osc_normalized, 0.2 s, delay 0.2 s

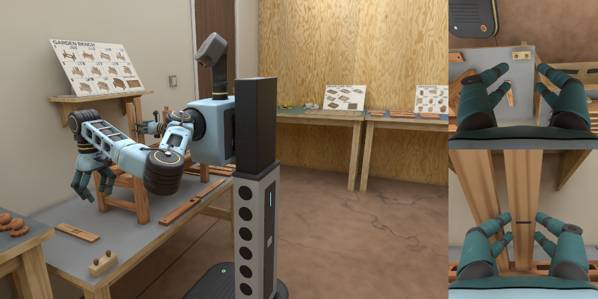R 623 -101 365, 100 5 -1, 5 -100 0, 33, tips 19 -24 130, 19 25 131, -19 25 131, -19 -25 131. L 215 470 295, 0 0 -100, 0 100 0, 43, tips 18 30 131, 19 -30 131, -19 -30 131, -19 30 131. Base. Camera -541 947 648, 50 -82 -27, -86 -52 -3

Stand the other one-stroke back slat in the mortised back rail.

[0.002, 0.003, -0.028, 0.000, 0.000, 0.000, 0.66, 0.000, 0.000, 0.000, 0.000, 0.000, 0.000, 0.000, 0.000, 0.000, 0.000, 0.000, 0.000, 0.000, 0.000, 0.000, 0.000, 0.000, 0.000, 0.22, 0.000, 0.000, 0.000, 0.000, 0.000, 0.000, 0.000, 0.000, 0.000, 0.000, 0.000, 0.000, 0.000, 0.000, 0.000]
